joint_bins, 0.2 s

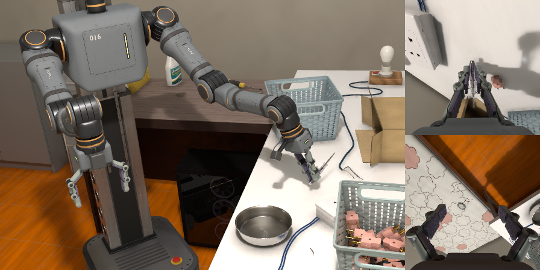R joints 56 0 60 0 -116 0, 641 -217 191, 0 0 -100, 0 100 0, 106. L joints 45 12 51 -7 -82 94, 668 396 57, 21 30 -93, -95 -16 -26, 12. Torso joints 675. Camera 1676 -406 806, -82 38 -42, 45 89 -9

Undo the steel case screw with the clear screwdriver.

128 128 128 128 128 128 255 112 130 147 97 128 59 22 128
